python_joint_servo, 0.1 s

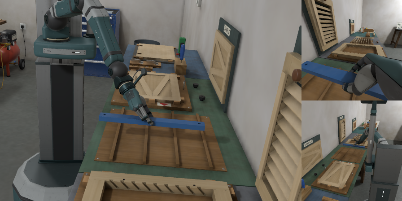R joints -30 62 76 -11 56, 706 418 106, 13 66 -74, 98 -20 0, 18, tips 15 24 124, 16 69 125, 7 44 63. Torso joints 692. Base. Camera 1835 214 643, -91 16 -37, 14 99 8
arm.servo_j([-0.526, 1.075, 1.321, -0.188, 0.982])
arm.gripper.move(0.018)
arm.move_thumb(0.015, 0.024, 0.124)
arm.move_index(0.016, 0.069, 0.125)
arm.move_middle(0.007, 0.044, 0.063)
torso.move(0.692)
base.move(0.000, 0.000, 0.000)

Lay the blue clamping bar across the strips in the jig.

arm.servo_j([-0.526, 1.070, 1.327, -0.191, 0.982])
arm.gripper.move(0.003)
arm.move_thumb(0.017, 0.041, 0.120)
arm.move_index(0.018, 0.051, 0.120)
arm.move_middle(0.007, 0.045, 0.063)
base.move(-0.048, 0.000, -0.022)
